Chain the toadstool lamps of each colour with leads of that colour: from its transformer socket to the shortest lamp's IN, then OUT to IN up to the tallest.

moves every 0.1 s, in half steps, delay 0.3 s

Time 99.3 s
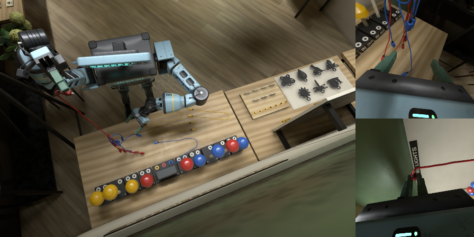C570 R424634316560505420493600500013e362704364 L435808346440562450436500577090e544770386

hold
hold
hold
hold
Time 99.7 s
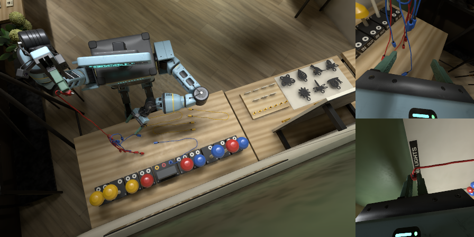C570 R424634316560505420493600500013e362704364 L435809345440562450436500577090e544770386

hold
hold
L494506484497500503518
L487514462494500507500
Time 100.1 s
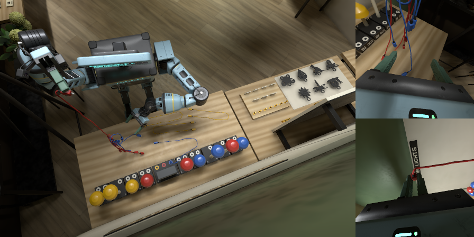C570 R424634316560505420493600500013e362704364 L435809345440562450436500577090e544770386

L477524433491500510500
L463532405488500514500
L452536390486500515500e447552471
L445534388486500517500e436550468
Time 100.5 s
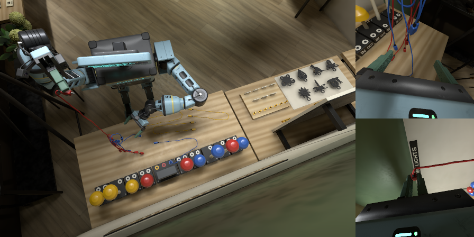C570 R424634316560505420493600500013e362704364 L433811340438559448436500577108e543773385

L442526400488500514500e429544469
L445518419491498510500e431532471
L456508442494498507500
L471504468497500503460
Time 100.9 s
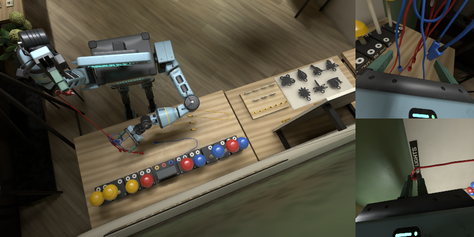C570 R424634316560505420493600501013e362704364 L422818316432546443436500577108e532783379

L487500487498500501460
L497500497498500500460
L500498500500500500460
L500498500500500500460
